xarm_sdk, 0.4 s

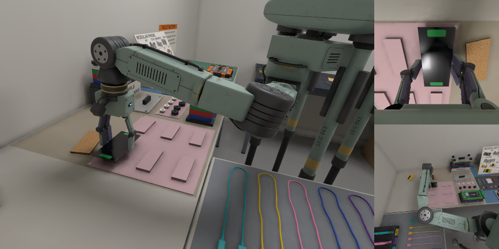R 770 -69 41, 0 0 -100, 72 -69 0, 67. Base. Camera 867 466 381, -45 -76 -46, -88 47 9
arm.set_servo_cartesian([770.4, -69.4, 41.1, -179.9, 0.2, 46.1])
arm.set_gripper_position(475)
base.move(0.0, 0.0, 0.0)

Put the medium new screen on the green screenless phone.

arm.set_servo_cartesian([730.1, -86.3, 108.8, -179.9, 0.2, 46.1])
arm.set_gripper_position(442)
base.move(0.0, -0.1, 0.0)
